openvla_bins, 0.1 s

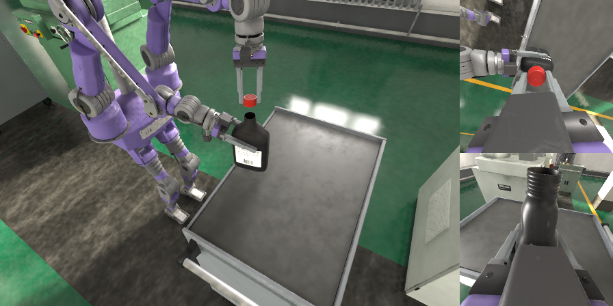R 83 -36 772, 90 43 -1, -35 72 -60, 57. L 57 -156 697, 6 76 65, 100 0 -9, 39. Camera 1542, -7 -66 -75

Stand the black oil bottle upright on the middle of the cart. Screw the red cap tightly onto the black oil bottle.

128 128 128 128 128 128 151 128 128 128 128 128 128 92
